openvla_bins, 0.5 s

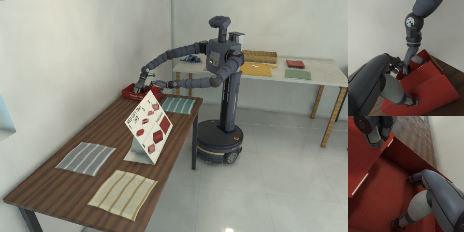R -289 -184 2142, 0 88 48, -48 42 -77, 96, tips 16 -9 122, 21 103 125, 4 107 125, -12 107 122, -28 103 103. L -155 -225 2054, -56 55 62, 72 70 3, 78, tips 15 -1 125, 21 -93 126, 4 -95 125, -12 -94 121, -28 -94 107. Base. Camera 1703, -1 -87 -50

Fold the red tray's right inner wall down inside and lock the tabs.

128 128 128 128 128 128 255 128 128 128 128 128 128 128 127 128 128 128 128 128 128 128 129 130 130 126 131 123 175 128 134 127 128 127 127 128 130 128 128 133 128 129 132 130 128 128 128
